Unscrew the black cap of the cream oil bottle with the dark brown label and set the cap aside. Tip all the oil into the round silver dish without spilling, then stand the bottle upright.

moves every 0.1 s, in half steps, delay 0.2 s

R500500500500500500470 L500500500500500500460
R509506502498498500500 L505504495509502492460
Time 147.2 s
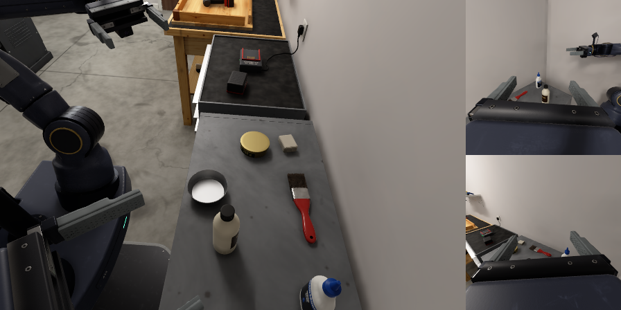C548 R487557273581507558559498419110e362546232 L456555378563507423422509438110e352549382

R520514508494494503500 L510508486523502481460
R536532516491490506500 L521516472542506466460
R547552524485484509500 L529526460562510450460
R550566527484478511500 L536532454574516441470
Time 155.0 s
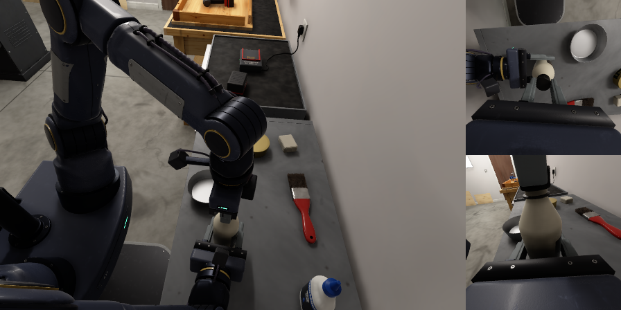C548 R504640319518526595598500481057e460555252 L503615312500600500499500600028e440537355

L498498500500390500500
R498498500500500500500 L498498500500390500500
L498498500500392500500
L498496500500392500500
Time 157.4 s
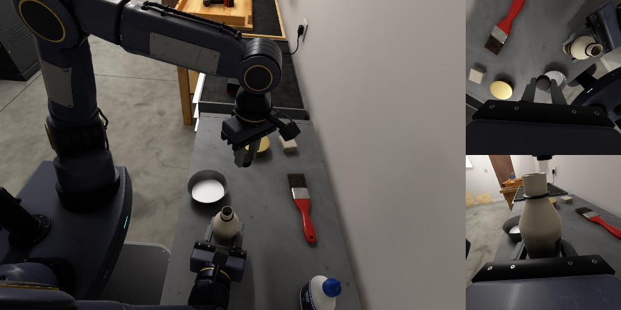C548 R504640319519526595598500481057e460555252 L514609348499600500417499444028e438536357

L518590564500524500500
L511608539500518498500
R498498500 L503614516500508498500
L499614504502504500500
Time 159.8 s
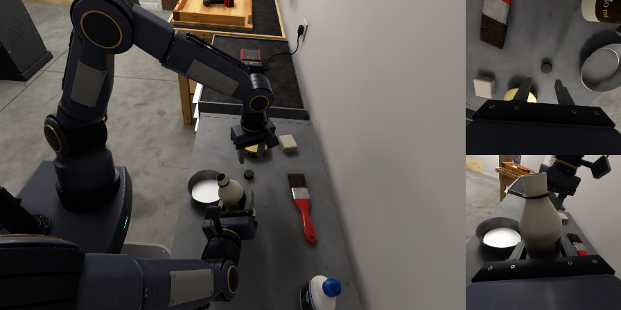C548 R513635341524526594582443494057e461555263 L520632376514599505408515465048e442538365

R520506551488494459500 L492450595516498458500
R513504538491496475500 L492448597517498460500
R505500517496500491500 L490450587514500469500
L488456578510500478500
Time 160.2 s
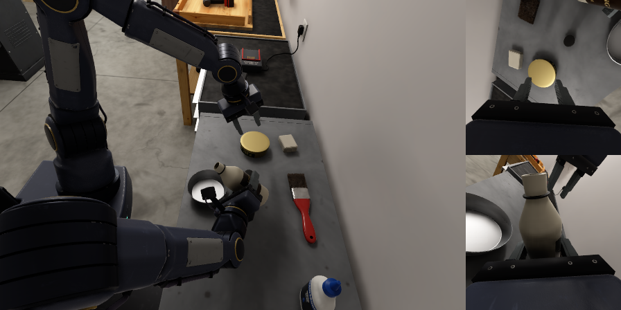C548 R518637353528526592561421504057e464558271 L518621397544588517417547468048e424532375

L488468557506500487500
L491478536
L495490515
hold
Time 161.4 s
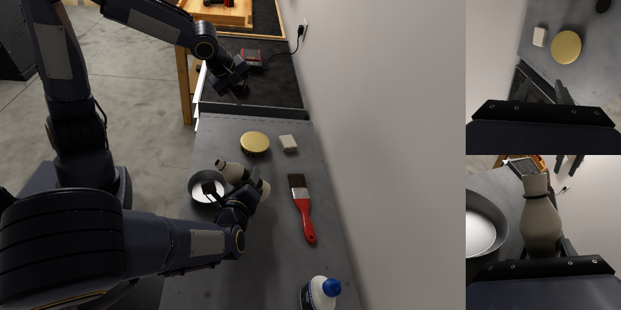C548 R518637353528526592560420504057e464558272 L517614411553582521423557471048e416532384

hold
hold
R504500499497496484500
R509504502492492471500
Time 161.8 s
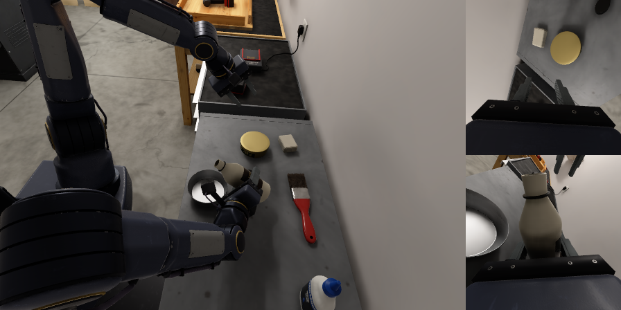C548 R518637353528526592560420504057e464558272 L517614410553582521423557471048e416532384

R511506504489490461500
R511504504486488458500
R509500504489490463500
R503498504493492473500
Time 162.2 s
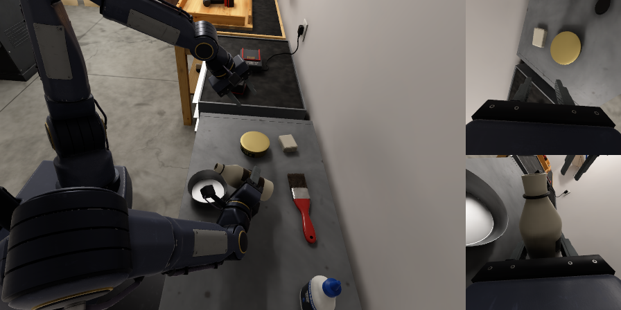C548 R521638354529526592540409513057e465560274 L517614410553582521423557471048e416532384

R501498504494494479500
R498496502495496483500
R498496500495496487500
R498496500496496489500
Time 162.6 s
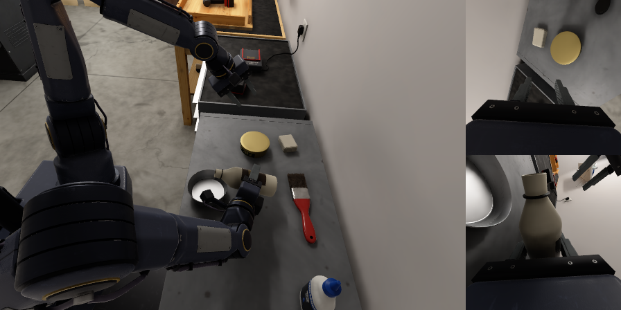C548 R522638355528526592521404520057e465561275 L517614410553582521423557471048e416532384

R500496500498498490500
R498496500498498490500
R498496500496498491500
R498496500496498491500
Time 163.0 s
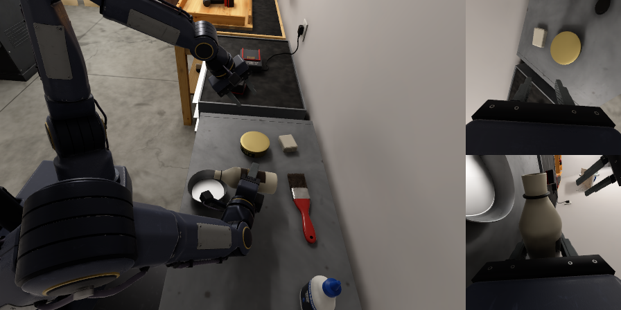C548 R522638356528526592511403523057e465560276 L517614410553582521423557471048e416532384

R498496500499498492500
R496496501499498492500
R496496501499498492500
R496494501496498491500e496498511
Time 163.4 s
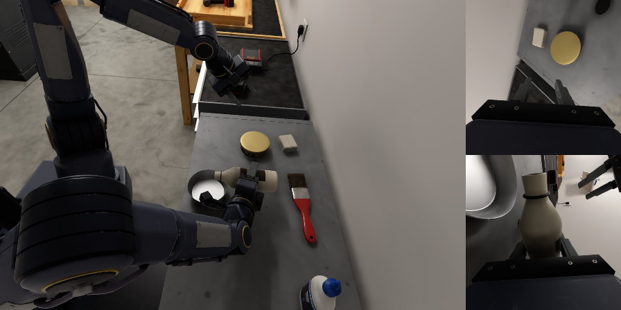C548 R522638356529526592504403526057e465560277 L517614410553582521423557471048e416532384

R496494503496496491500
R496494503498496490500
R498496500499498492500
R498494500499498492500
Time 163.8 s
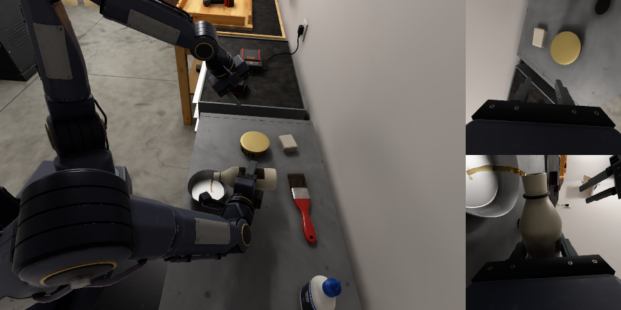C548 R522637357528526592497404528057e464560278 L517614410553582521423557471048e416532384

R496494501498498490500
R496494501496498491500
R496494501496498491500
R496494501498498490500
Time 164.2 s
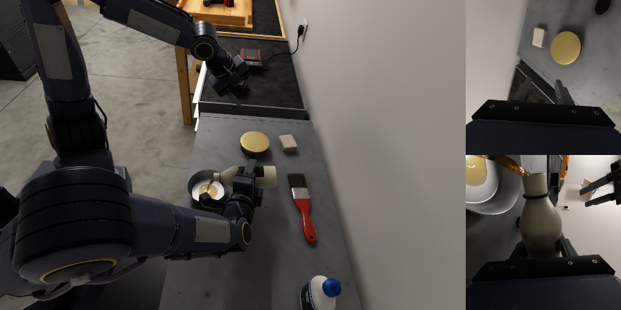C548 R521636358528526592490405530057e463559279 L517614410553582521423557471048e416532384

R494494501499498492500
R494494503497496493500
R496494503496496491500
R496494501498498490500
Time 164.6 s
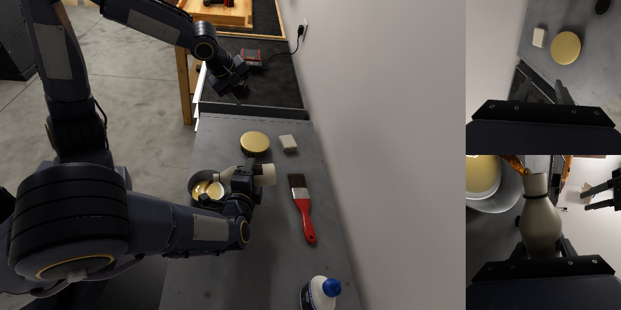C548 R521636358529526592484406531057e463558279 L517614410553582521423557471048e416532384

R494494501499498492500
R494494501499498492500
R496494501498498490500
R494494501496498491500
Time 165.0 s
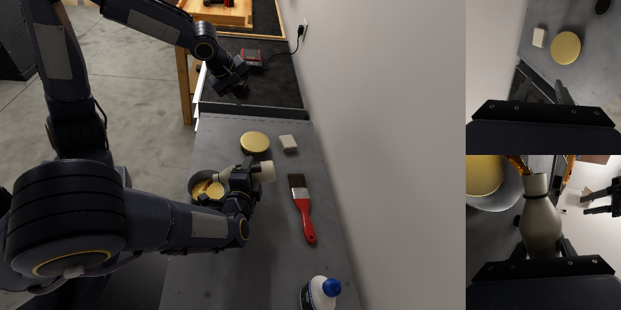C548 R520635359528526592477408533057e462558279 L517614410553582521423557471048e416532384

R494494501497498493500
R494494501499498492500
R492492501498496490500
R492492501496496489500
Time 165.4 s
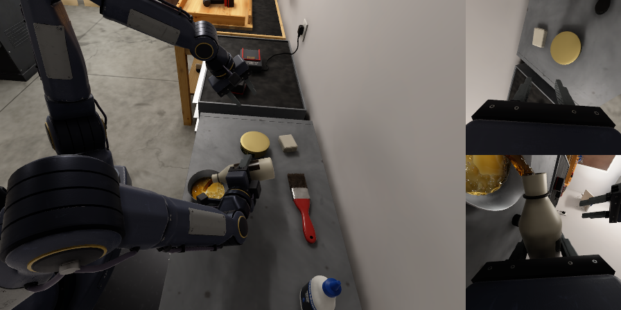C548 R520634359529526592471411534057e461557280 L517614410553582521423557471048e416532384

R492492501496496489500
R491490504495496487500
R489488504495496485500
R489488504495496485500
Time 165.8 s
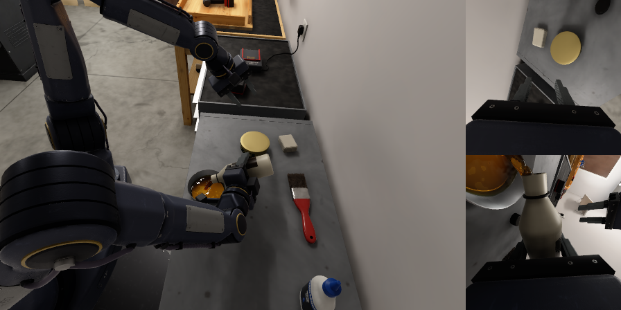C548 R518633360528526592462415536057e460556281 L517614410553582521423557471048e416532384

R487488505495496483500
R487486505494494481500
R485484505494494479500
R483486505494494479500
